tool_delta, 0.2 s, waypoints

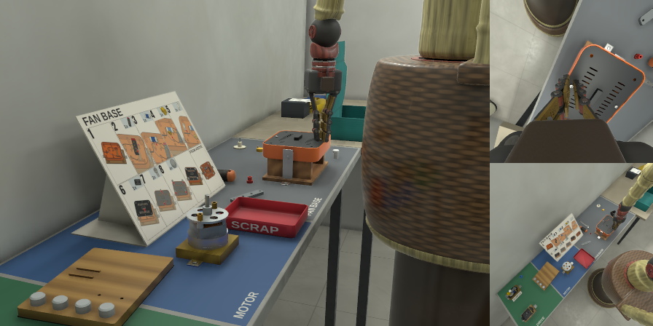R 212 296 1352, 0 100 0, -99 0 -16, 7. Base. Camera 414, 0 27 96, 100 0 0

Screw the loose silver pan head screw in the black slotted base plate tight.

R499503501500501567493 B500499500
